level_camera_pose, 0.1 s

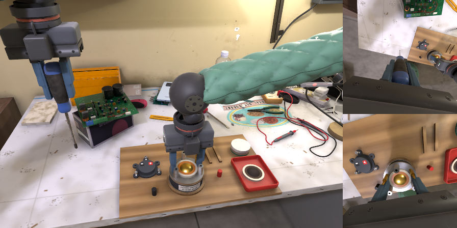R 42 439 416, 0 100 0, 98 0 17, 56. L -212 210 389, 0 100 -1, 98 1 18, 29. Camera 1261, 0 56 83, 100 -1 0
R511610354500600500598500517056 L447553347500600499598501518029

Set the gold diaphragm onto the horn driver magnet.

R510610354500600500598500517068 L447552347500600499598501518000
